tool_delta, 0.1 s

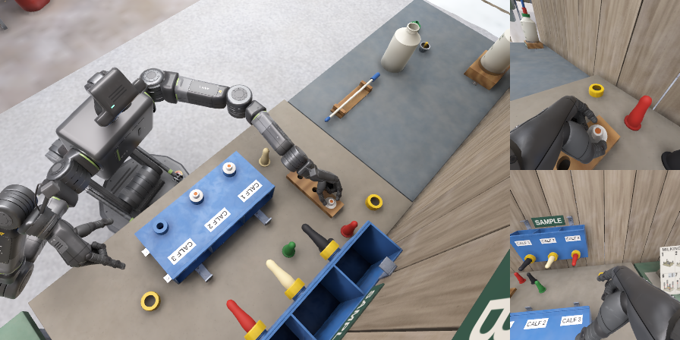R -302 796 195, 59 77 26, 41 0 -91, 72, tips 15 -12 123, 15 106 124, 6 44 75, -10 40 67, -21 39 60. L 326 1106 439, 25 74 -63, -93 0 -36, 22, tips 15 -21 124, 15 -73 126, 6 -44 74, -10 -40 66, -22 -40 59. Base. Camera 1150, 4 89 45, 100 -4 0

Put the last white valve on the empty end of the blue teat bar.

R500500500500500500499t500500500i500500500m500500500r500500500l500500500 L499499502500500500499t500501500i500500500m500500500r500500500l500500500 B500500500
